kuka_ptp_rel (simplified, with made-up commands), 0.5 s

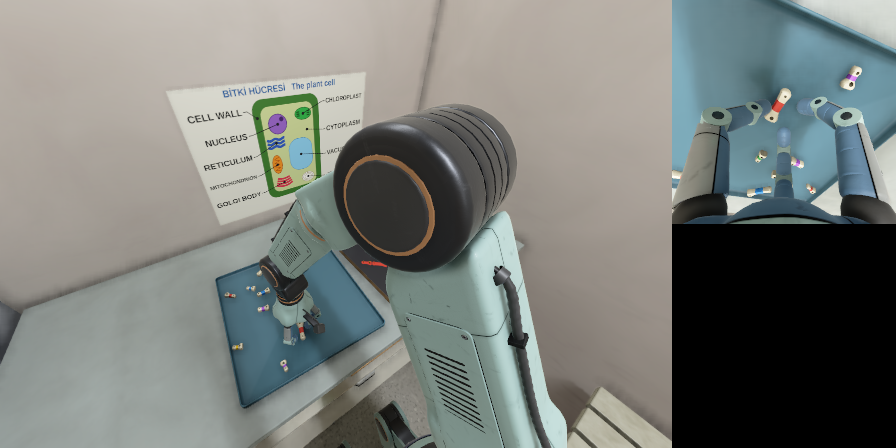R joints -13 14 122 -5 33 -59, 366 90 37, 0 0 -100, 25 97 0, 36, tips 0 -26 146, 22 13 147, -23 13 146. Torso joints 165. Base. Camera 52 165 646, 65 -41 -64, -53 -85 0

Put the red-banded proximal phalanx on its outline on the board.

PTP_REL {A1 0.07, A2 2.07, A3 0.44, A4 -0.30, A5 -2.51, A6 0.30}
GRIP(36.0)
